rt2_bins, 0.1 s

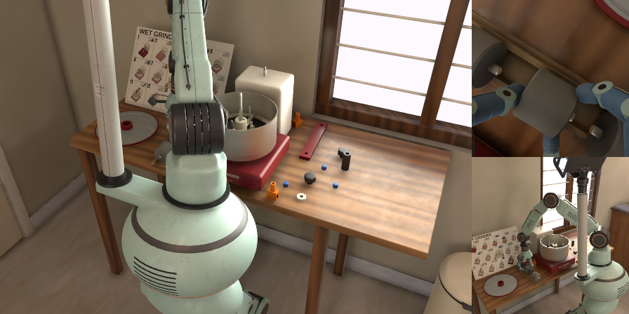R 341 308 45, -20 2 -98, 98 9 -20, 54, tips 0 -35 146, 30 19 146, -30 18 146. Base. Camera -789 -484 979, 71 36 -61, 44 -90 -2

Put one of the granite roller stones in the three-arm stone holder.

0 128 128 134 128 128 128 184 128 128 128 128 128 128 128 127 128 128 128 128
